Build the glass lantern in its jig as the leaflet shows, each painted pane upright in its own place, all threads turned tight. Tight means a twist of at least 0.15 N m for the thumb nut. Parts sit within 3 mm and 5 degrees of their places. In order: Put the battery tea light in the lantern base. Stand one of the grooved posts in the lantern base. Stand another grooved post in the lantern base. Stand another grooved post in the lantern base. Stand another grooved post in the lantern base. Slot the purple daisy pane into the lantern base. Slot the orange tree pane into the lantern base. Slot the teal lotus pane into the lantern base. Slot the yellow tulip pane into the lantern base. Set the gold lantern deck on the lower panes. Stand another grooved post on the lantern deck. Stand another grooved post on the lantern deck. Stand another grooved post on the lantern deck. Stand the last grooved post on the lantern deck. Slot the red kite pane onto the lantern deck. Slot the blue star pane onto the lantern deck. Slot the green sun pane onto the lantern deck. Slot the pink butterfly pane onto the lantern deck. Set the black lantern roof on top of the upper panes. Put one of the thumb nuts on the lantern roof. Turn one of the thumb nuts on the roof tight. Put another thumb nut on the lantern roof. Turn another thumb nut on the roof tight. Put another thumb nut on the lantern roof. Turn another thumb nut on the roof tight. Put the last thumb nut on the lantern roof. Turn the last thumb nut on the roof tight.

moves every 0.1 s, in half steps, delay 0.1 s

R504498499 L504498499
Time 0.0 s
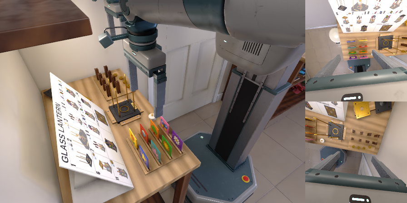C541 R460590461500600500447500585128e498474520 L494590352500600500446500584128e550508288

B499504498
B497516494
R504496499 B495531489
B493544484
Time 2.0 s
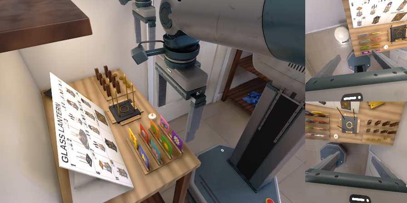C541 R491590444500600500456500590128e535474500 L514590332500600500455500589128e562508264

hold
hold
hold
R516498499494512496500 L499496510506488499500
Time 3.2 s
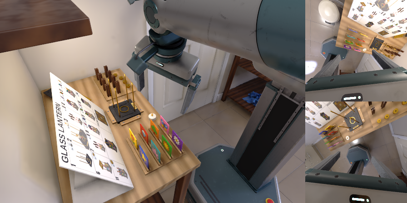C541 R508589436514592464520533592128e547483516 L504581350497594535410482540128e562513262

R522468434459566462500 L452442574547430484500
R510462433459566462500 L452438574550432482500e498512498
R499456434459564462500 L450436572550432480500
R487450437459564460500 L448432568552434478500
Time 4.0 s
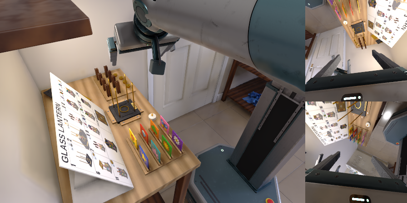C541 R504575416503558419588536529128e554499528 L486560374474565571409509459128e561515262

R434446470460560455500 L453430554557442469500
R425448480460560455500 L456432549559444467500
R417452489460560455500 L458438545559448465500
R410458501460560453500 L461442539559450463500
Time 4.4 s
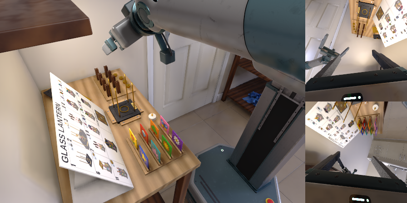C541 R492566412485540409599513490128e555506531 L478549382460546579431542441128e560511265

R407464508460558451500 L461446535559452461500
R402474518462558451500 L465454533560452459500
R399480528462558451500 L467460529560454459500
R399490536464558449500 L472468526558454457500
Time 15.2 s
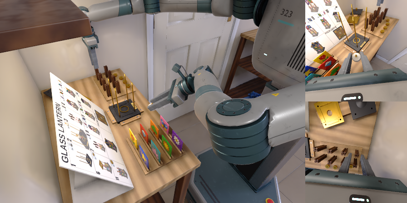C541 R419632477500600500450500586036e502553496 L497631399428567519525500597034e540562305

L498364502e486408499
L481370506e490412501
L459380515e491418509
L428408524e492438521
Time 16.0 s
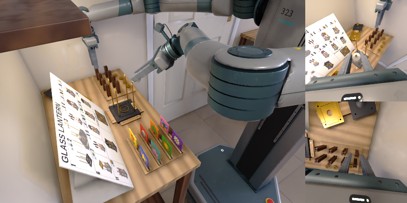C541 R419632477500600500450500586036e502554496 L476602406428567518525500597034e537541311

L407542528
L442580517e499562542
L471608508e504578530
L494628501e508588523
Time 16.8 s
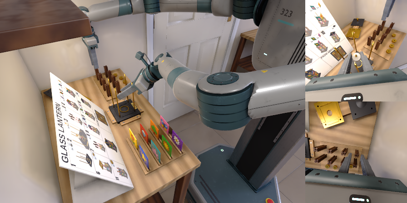C541 R419632477500600500450500586036e502553496 L463635410428567519525500597034e538564320

L506566500
L504546498
L502530498
L504518498
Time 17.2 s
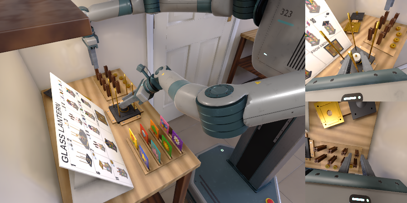C541 R419632477500600500450500586036e502553496 L463644410428567519525500597034e540571322

hold
hold
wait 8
L502500500
L502504500
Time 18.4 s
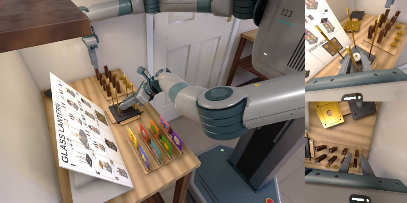C541 R419632477500600500450500586036e502553496 L464646410428567519525500597034e540571322

L502508500500500498500
L502510500
L502510500
L502510500
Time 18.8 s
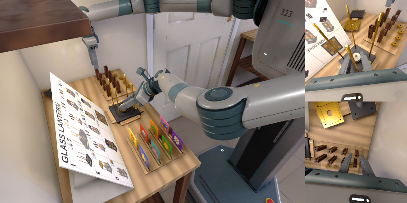C541 R419632477500600500450500586036e502553496 L463647410428567519525500597034e541572323

L502508500
hold
hold
hold
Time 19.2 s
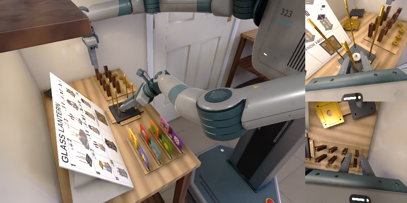C541 R419632477500600500450500586036e502553496 L463649410428567519525500597034e541574323

L502498498500500500512
hold
hold
hold
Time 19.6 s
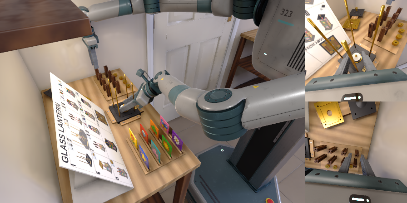C541 R419632477500600500450500586036e502553496 L463649410429567519525500597046e541574323

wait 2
L504474498e494480500
L504448498e488462495
L502412498e483440489
L504388500e483428483
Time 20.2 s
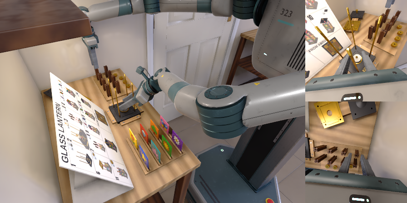C541 R419632477500600500450500586036e502553496 L463642410428567519525500597046e539568322

L502370500e481414486
L504362500e483408489
L504360500e487408489
L506362495e491412485
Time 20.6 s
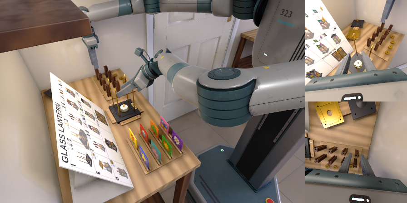C541 R419632477500600500450500586036e502553496 L463623410428567519525500597046e537557319

L529388470499494494500e496420472
L553422442497488488500e502434454
Re495504492 L577460416496482480500e507454442
L591484399496478476500e509470435
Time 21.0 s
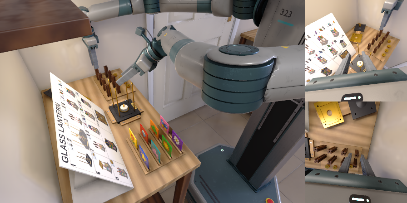C541 R419632477500600500450500586036e502553496 L470605403431571514520500598046e537541312

L599500392496476474500e512482429
Re495502492 L601508390496474474500e516486429
Re495502492 L603512390496474474500e518492427
L603514390498474474500e522496428
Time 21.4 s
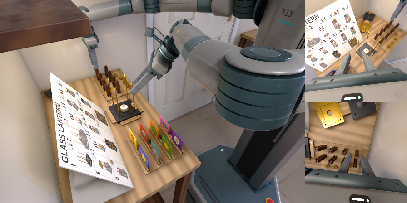C541 R419632477500600500450500586036e502553496 L486606385441581504507499600046e539538299

L603516390498476474500e527500422
L603516390500476472500e529502422
Re495498492 L603516392500476472500e533504418
Re495500492 L605516392500474472500e537504417
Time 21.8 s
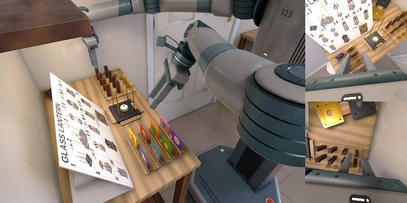C541 R419632477500600500450500586036e502553496 L503608367454589497493499600046e544538285

L605518392502474472500e541510413
L605516394504474472500e548510410
L605514394504474472500e556512406
L607516394504474472500e562512407
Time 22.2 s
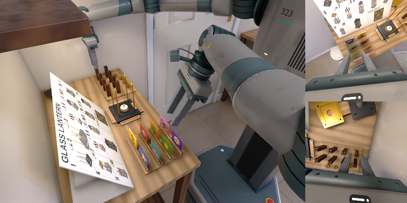C541 R419632477500600500450500586036e502553496 L520610349468595494478499598046e552539270

L605516394506474472500e572516404
L605514394506476474500e583516398
L605514396508476475500e593512397
L607514398508476475500
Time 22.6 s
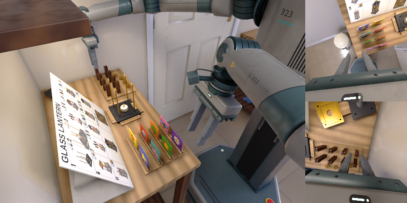C541 R419632477500600500450500586036e502553496 L536613332483598494465499594046e566541253

L602514402510476475500
L596512408510476477500
L579510424508480481500
L561506443505486486500
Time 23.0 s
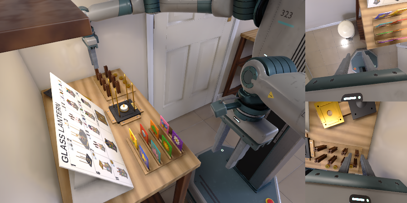C541 R419632477500600500450500586036e502553496 L552615316496600499453499588046e584543238

L537504467503492490500
hold
hold
hold
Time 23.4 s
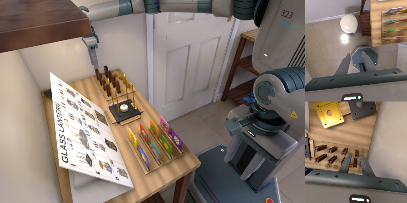C541 R419632477500600500450500586036e502553496 L556615312500600500450500586046e589543234

hold
R504496498 L504498498
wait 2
R504516502
R506534504
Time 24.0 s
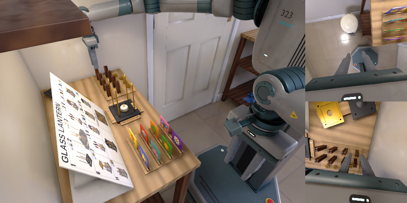C541 R419632477500600500450500586036e502554496 L556615312500600500450501586046e589543234

R506546504
R504544502
R504530500500500500500
R504514500
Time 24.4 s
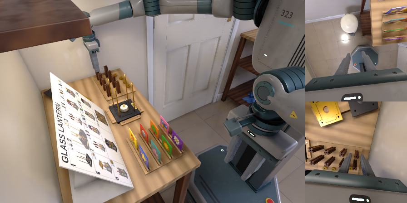C541 R419639477500600500450500586036e502557495 L556615312500600500450501586046e589543234

hold
hold
hold
R502498500500500500474
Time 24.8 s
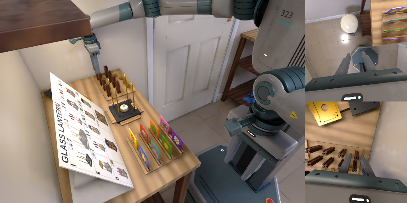C541 R420641478500600500450500586036e502557495 L556615312500600500450500586046e589543234

hold
R502496498
hold
hold
hold
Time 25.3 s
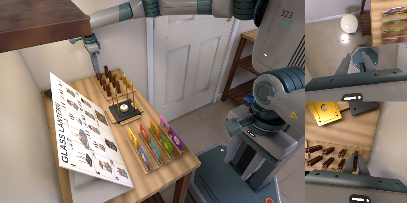C541 R419641478500600500450500586017e502557494 L556615312500600500450501586046e589543234

R504472498
R504444498
R504404496
R507380493e499454508
R519374469e501452510
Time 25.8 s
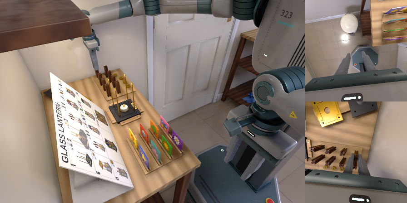C541 R420631477500600500450500586017e503552497 L556615312500600500450501586046e589543234

R533382445e501456510
R547402416e505466510
R557420396
R564434385
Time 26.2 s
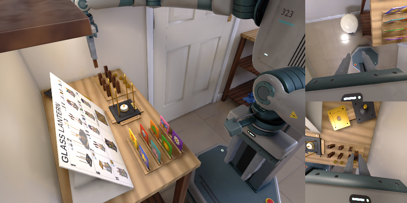C541 R423614470499600500450499586017e504547499 L556615312500600500450501586046e589543234

R566440381
R568440379
R566440379
R566440379
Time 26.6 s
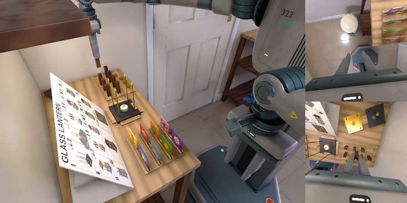C541 R435603448499600500450499586017e503544498 L556615312500600500450501586046e589543234

R566442377
R568448377e464484447
R571456375e464482445
R571470373
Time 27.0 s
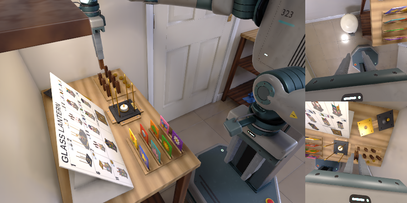C541 R445593428499600500450499587017e498541491 L556615312500600500450501586046e589543234

R571484371
R569494375
R564500385
R552504408
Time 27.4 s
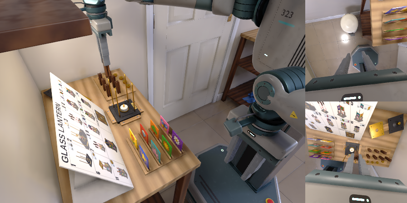C541 R456591407500600500450499586017e492541480 L556615312500600500450501586046e589543235

R538510435
R523516464
R513520485
R506516497
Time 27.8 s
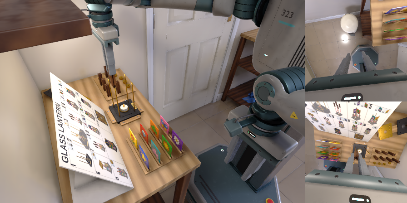C541 R462593397500600500450500586017e490542475 L556615312500600500450500586046e589543235

hold
hold
hold
hold
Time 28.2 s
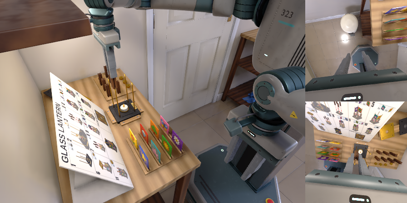C541 R462595396500600500450500586017e490544475 L556615312500600500450500586046e589543234

hold
hold
R502498500
hold
hold
R502498500
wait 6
R504500502
R504502504
R504504504
R504506504
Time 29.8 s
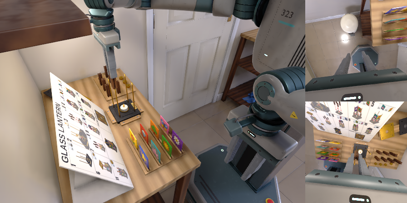C541 R462596397500600500450500586017e490544475 L556615312500600500450500586046e589543234

R504508504
R502510502
hold
R502504500
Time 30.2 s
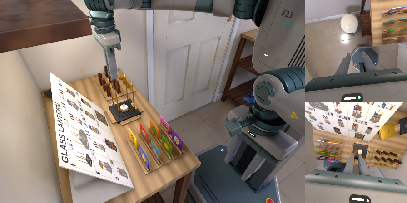C541 R462597397500600500450500586017e491545476 L556615312500600500450500586046e589543234

hold
hold
hold
R502520500
R502546500498500500500
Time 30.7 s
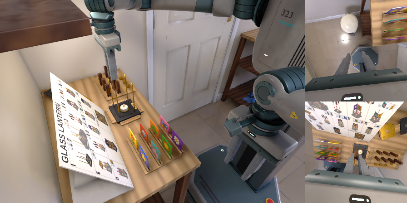C541 R462598397500600500450500586017e491545476 L556615312500600500450500586046e589543234

R502578500
R502598500e506538504
R504608500
R504612498498500502500
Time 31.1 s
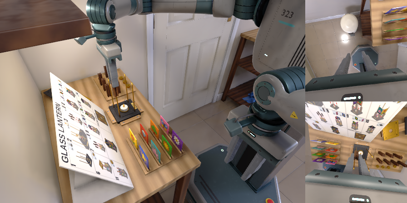C541 R462611397501600500450501586017e492551477 L556615312500600500450500586046e589543234

R504612498
R502608500
R502592500
R504574500
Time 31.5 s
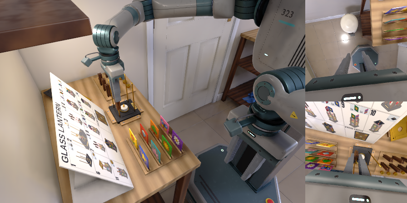C541 R462628397500600499450501586017e493558477 L556615312500600500450500586046e589543234

R502550500
R502532498
hold
hold
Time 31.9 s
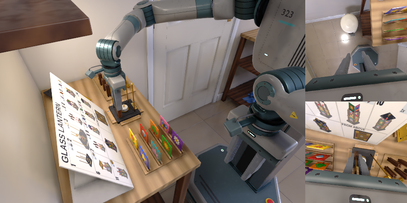C541 R462639397500600499450501586017e494563477 L556615312500600500450500586046e589543234

R502500500
hold
hold
R502500500500500500519
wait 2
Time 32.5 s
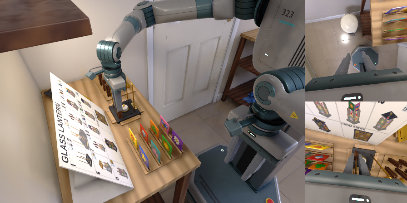C541 R462639397500600499450501586034e494563477 L556615312500600500450500586046e589543234

hold
hold
hold
R502474500
R502450500
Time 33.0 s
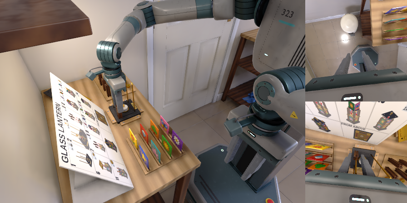C541 R462639397500600499450501586036e494563477 L556615312500600500450500586046e589543234

R502416498e492460501
R504394500
R502374500
R502372504
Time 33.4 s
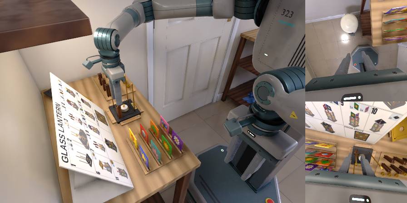C541 R462623397500600498450501587036e493555478 L556615312500600500450500586046e589543234

R490388525
R475412554
R461446585
R451474606
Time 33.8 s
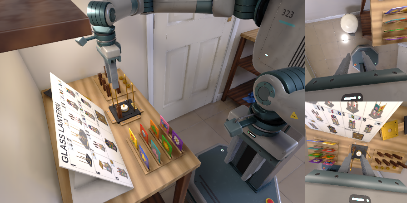C541 R458607404500600498450501586036e494549483 L556615312500600500450500586046e589543234

R446498616502500500500e529486557
R444514618
R447538610
R452560600502500500500
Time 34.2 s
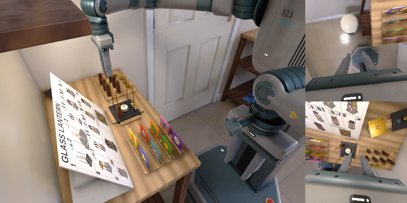C541 R449609424500600499450501586036e499547493 L556615312500600500450500586046e589543234

R461576585
R468582572
R478578550502500502500
R487570531
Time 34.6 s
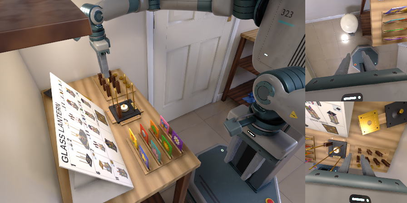C541 R443621436501600499450501586036e502550496 L556615312500600500450500586046e589543234

R495560516
R500550506
R500532502
hold
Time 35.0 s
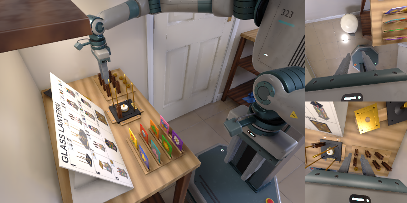C541 R442632439501600500450500586036e503555497 L556615312500600500450500586046e589543234

R502502498
hold
hold
hold
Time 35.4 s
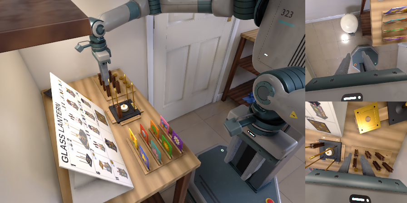C541 R442632439500600500450500586036e503555497 L556615312500600500450501586046e589543234

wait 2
R504516500
R504534502
R504546502
R502544500
